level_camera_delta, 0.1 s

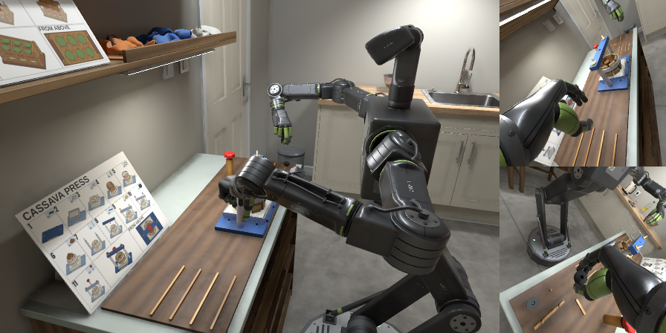R 156 535 1497, 0 100 0, 25 0 -97, 21, tips 15 28 124, 24 63 125, 7 65 125, -10 41 57, -22 42 52. L -20 462 778, -8 97 24, 33 26 -91, 35, tips 15 -22 124, 24 -72 125, 6 -72 125, -10 -40 66, -21 -39 60. Base. Camera 699, 0 40 91, 100 0 0

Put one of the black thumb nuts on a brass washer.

R490453476499500500485t501518495i499492497m500492497r499501499l500500500 L500500500500500500501t500500500i500499500r500500500l501500499 B500500500
